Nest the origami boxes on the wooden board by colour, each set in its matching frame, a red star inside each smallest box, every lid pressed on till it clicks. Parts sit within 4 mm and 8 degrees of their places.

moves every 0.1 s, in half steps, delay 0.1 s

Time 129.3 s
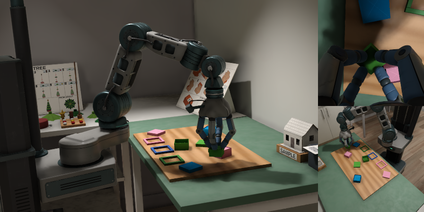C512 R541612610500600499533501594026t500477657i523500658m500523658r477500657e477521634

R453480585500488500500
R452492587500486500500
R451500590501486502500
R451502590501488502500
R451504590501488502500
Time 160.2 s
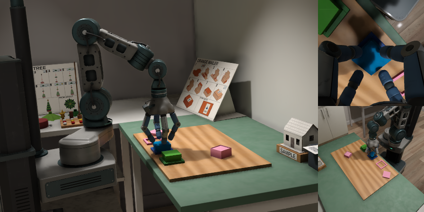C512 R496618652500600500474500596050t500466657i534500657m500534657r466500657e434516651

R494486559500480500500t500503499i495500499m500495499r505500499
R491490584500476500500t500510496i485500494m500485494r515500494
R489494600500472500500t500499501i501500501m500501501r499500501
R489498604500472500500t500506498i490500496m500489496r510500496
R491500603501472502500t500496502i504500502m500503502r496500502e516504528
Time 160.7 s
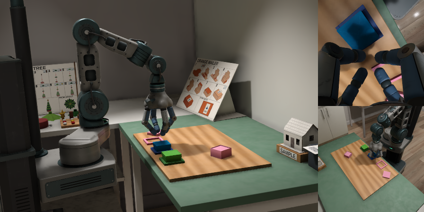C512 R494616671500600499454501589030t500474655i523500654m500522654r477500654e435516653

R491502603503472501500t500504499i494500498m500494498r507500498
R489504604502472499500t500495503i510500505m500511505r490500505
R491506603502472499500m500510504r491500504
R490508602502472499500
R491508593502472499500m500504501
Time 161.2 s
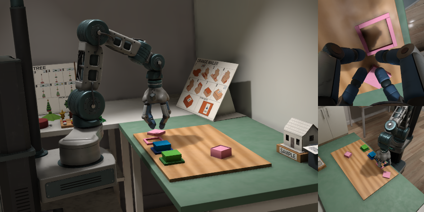C512 R492617698500600499433500574038t500471657i528500657m500528657r473500657e441518663

R492508570502476499500
R497506545502482499500
R500502520502490499500
hold
R500500500
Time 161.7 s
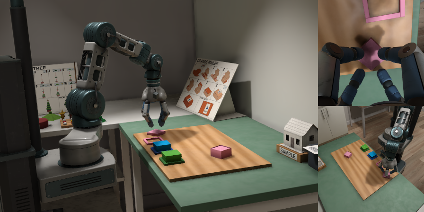C512 R490618712500600500422500563041t500470657i530500658m500530657r470500657e444520668

hold
hold
R500512500t500498500i502500500m500502500r497500500
R500524500501500502500
R500530500t500498500m500502500r498500500
R499528498
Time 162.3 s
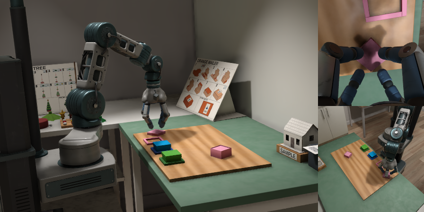C512 R490622712499600500422500563044t500468657i531500658m500531657r468500657e445521669

R500518500
R500512500
hold
hold
Ri501500500
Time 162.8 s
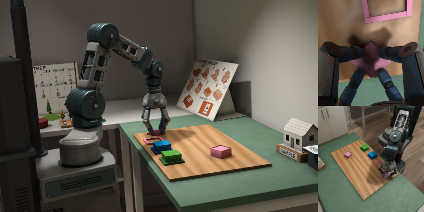C512 R490625712499600500422499563045t500468657i532500658m500532657r468500657e446521670

hold
hold
Rt500505500i495500500m500495500r505500500
hold
Rt500505500i494500500m500495500r505500500
R500502500t500505500i494500500m500495500r505500500
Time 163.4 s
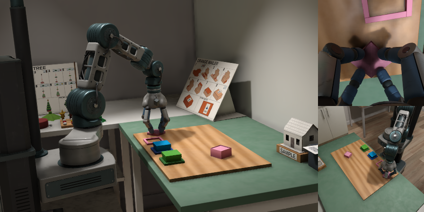C512 R490625712499600500422499563037t500472658i528500658m500528658r472500658e446521670

Rt500505500i498500500m500500499r500500499
Rt500503499i495500498m500495498r505500498
Rt500503498i494500497
Rm500494498
hold
Ri495500498
hold
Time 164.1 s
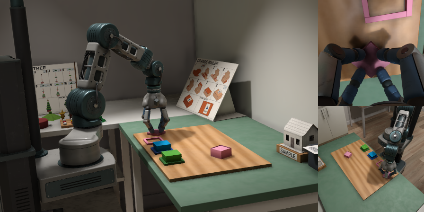C512 R490625712500600500422500563037t500473657i527500658m500529658r472500658e446521670

R500500500
R500488500
R503472497
R512454482500502500500
R524444464500504500500
R542444439500506500500
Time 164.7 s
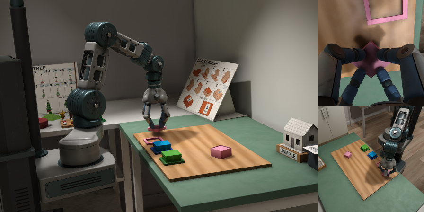C512 R493617708500600500423500564037t500473657i527500658m500529658r472500658e444519666

R556454421500506500500
R565474410498506501500e514494472
R566490408498506501500e522498480
R564500409500506500500
R565502406500508500500
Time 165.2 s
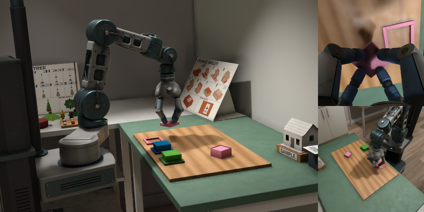C512 R508610686500600501427499568037t500473657i527500658m500529658r472500658e448517658

R565500406500508500500
R566500408498506501500
R566500408498506501500
R566500408499506498500
R566500408499506498500
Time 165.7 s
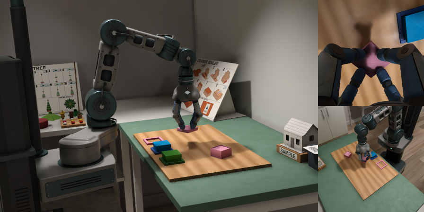C512 R526610662499600500431499572037t500473657i527500658m500529658r472500658e460518651

R566502408500508500500
R566506408500508500500
R565508406499506498500
R562510409499506498500e559518469
R559512417500506500500
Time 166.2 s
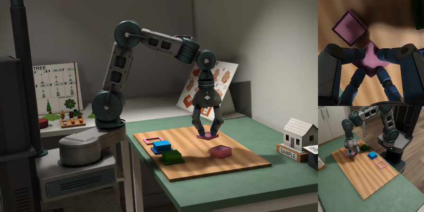C512 R543612637499600501435499576037t500473657i527500658m500529658r472500658e476521642

R544510439499506498500
R529506460499504498500
R512502482
hold
hold
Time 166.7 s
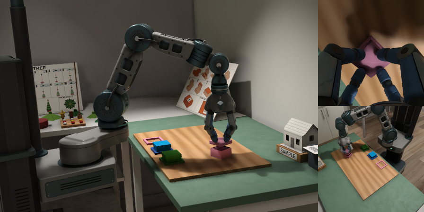C512 R550613628500600501437499578037t500473657i527500658m500529658r472500658e483523638

hold
hold
R500506506492502501500
R500510511486502502500
R501512513485502500500
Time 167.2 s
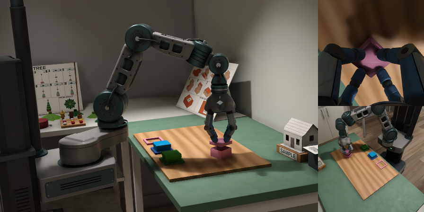C512 R549614629499600496438503579037t500473657i527500658m500529658r472500658e483523640

R500512506487500501500
R501512502492500501500
R500512500
R498508496
R498504494
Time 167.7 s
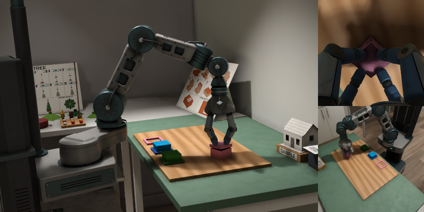C512 R549617629499599490438507578037t500473657i527500658m500529658r472500658e484524642

R500502494
R500500494504500498500
R501504491510500498500
R499506492514500498500
R500506494513500499500
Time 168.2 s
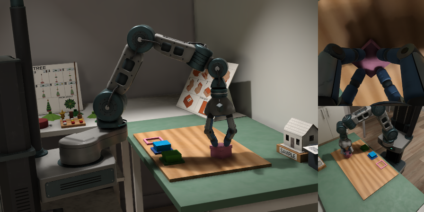C512 R549618628500600495438503579037t500473657i527500658m500529658r472500658e484524639

R498504496508500499500
R499502498504500500500
hold
hold
hold
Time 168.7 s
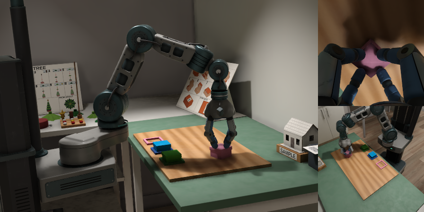C512 R549619627500600499438500579037t500473657i527500658m500529658r472500658e484524638

R500506500
R500510500
R500510500
R500508500
hold
R500504500
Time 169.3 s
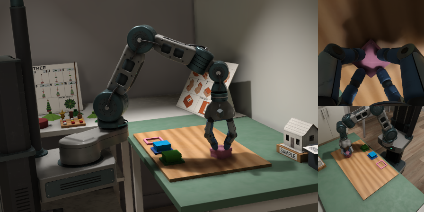C512 R549620627500600499438500579037t500473657i527500658m500528658r472500658e485524638

R500496500500500500500
R500484500
R500470500
R500464500
R500478500
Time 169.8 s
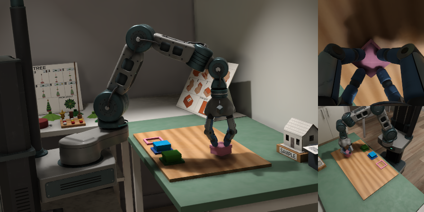C512 R549615627500600499438500579037t500473657i527500658m500528658r472500658e483523638

R500492500
hold
hold
R489490509500504500500
R477478523500508500500
R455468543500510500500
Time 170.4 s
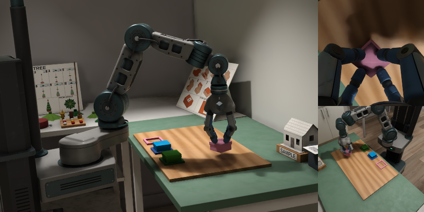C512 R548613628500600500440500580037t500473657i527500658m500528658r472500658e480522639

R437468557500512500500
R425480566500512500500
R423490571500514500500
R421498572501514502500
R421500572501514502500
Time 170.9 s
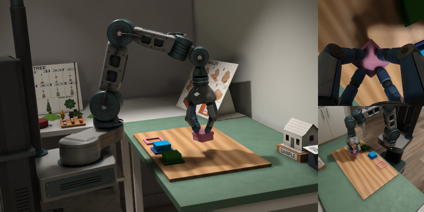C512 R533608642501600500448501585037t500473657i527500658m500528658r472500658e465518646

R421500572501514502500
R423500571501514502500
R423500571501512502500
R423502571501512502500
R421504572500514500500
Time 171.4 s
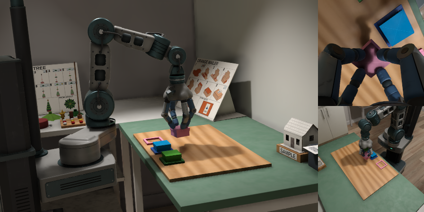C512 R510608663500600500460500592037t500473657i527500658m500528658r472500658e442516651

R421508572500514500500e443500513
R424510568501512502500e451502512
R431512563501512502500
R448510547501512502500
R466506532500510500500
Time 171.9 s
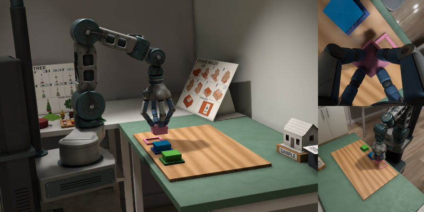C512 R491610680500600500472500596037t500473657i527500658m500528658r472500658e430516654

R485504515
R495500504
R502500499501500502500
hold
hold
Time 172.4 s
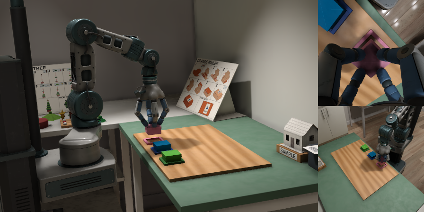C512 R488611683500600500475500597037t500473657i527500658m500528658r472500658e429516654

hold
R499510498
R500522500500498500500
R500530500
R500530500
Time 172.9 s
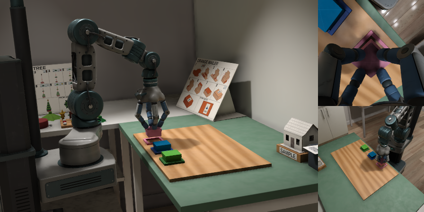C512 R488615683500600500474500597037t500473657i527500658m500528658r472500658e431516655

R497526499502500499500
R500522500
R500516500
R500510500
hold
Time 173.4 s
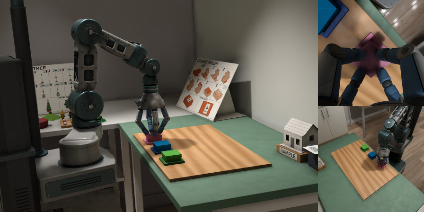C512 R488620683500600500474500597037t500473657i527500658m500528658r472500658e433516656

hold
hold
Rt500502499i496500498m500495498r504500498
Rt500498499i500500499m500499499r500500499
Rt500494500i505500500m500504500r496500500
Rt500493500i507500500m500506500r494500500
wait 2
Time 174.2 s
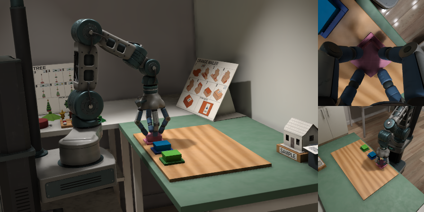C512 R488620683500600500474500597048t500466657i533500657m500533658r467500657e433516656

R500496500
R500490500
R500488500
hold
hold
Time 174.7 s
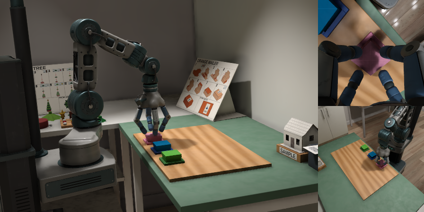C512 R488618683500600500474500597050t500466657i534500657m500534658r466500657e432516655

hold
R500484500t500488500i513500500m500512500r488500500
R500464500t500476500i524500500m500524500r476500500
R499436498t500472500i528500500m500528500r472500500
R497416497
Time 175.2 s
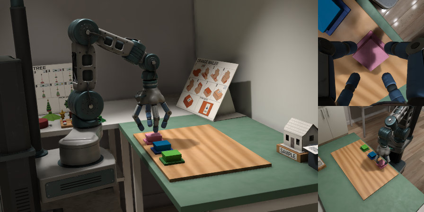C512 R487613683500600500474500597082t500449657i550500658m500549658r451500658e431516654

R492406497
R491408495t500498500
R492426497
R494448496
R497474499
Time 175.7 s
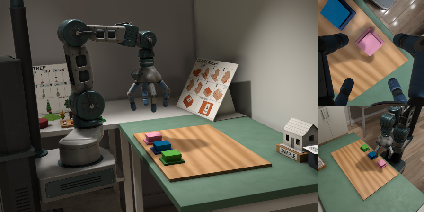C512 R486591682500600501474500597110t500436657i564500657m500564658r436500657e422516649

hold
hold
hold
hold
hold
